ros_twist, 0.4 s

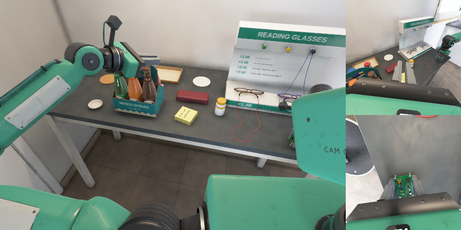R 516 -239 17, -1 0 -100, 98 -20 -1, 44. L 539 292 338, 63 -70 -34, -77 -62 -15, 9. Camera -21 204 642, 72 4 -69, 5 -100 -1

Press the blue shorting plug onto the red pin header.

right_twist: {linear: {x: 0.000, y: -0.001, z: -0.001}, angular: {x: -0.02, y: 0.00, z: 0.00}}
right_gripper: {position: 0.057}
left_twist: {linear: {x: 0.000, y: 0.000, z: 0.000}, angular: {x: 0.00, y: 0.00, z: 0.00}}
left_gripper: {position: 0.009}
